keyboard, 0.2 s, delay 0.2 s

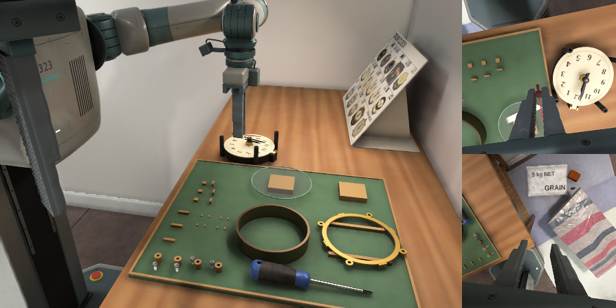R -156 161 212, 0 100 1, -73 1 -68, 40. L 19 389 831, 0 100 0, 25 0 97, 11. Base. Camera 508, 0 48 88, 100 0 0

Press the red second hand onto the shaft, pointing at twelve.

L> d7 f15 w21 e5 x11
